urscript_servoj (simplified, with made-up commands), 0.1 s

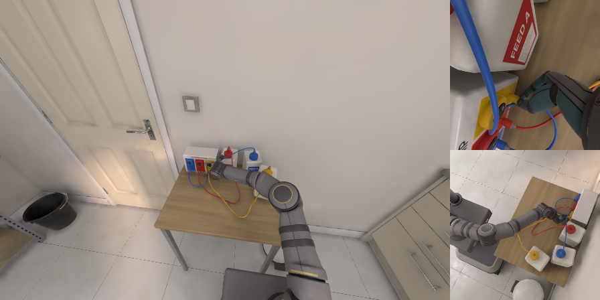R joints 3 75 64 70 92 -45 11, 614 333 46, 60 70 -39, -1 -48 -88, 0, tips 12 34 103, 13 48 106, 5 37 58. Torso joints 515. Base. Camera 21 169 700, 78 10 -62, 13 -99 0
servoj([0.0515, 1.3060, 1.1118, 1.2226, 1.6033, -0.7808, 0.2005])
rq_move(255)
set_thumb([0.012, 0.034, 0.103])
set_index([0.013, 0.048, 0.106])
set_middle([0.005, 0.037, 0.058])
set_torso([0.515])
set_base([0.000, 0.000, 0.0000])

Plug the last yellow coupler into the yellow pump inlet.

servoj([0.0369, 1.3186, 1.1096, 1.1904, 1.5975, -0.7718, 0.1924])
set_thumb([0.014, 0.039, 0.102])
set_index([0.015, 0.038, 0.103])
set_middle([0.005, 0.037, 0.059])
set_base([0.000, 0.000, 0.0005])
